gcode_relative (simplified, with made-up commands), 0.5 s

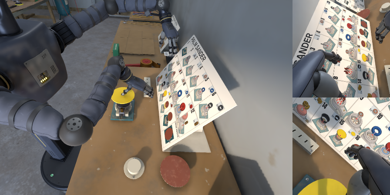R 492 128 108, -4 -1 -100, 94 34 -4, 96, tips 14 -29 113, 22 121 115, 4 122 116, -13 122 112, -28 117 92. L 598 361 275, 0 0 -100, -64 77 0, 96, tips 15 12 123, 24 -105 124, 7 -107 125, -10 -40 66, -21 -39 59. Base. Camera 624 -430 656, -10 70 -70, 98 20 6

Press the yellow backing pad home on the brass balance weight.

T1 G91 G1 X-3.0 Y-1.3 Z31.5
T1 M100 (thumb) 0.5 1.7 0.5
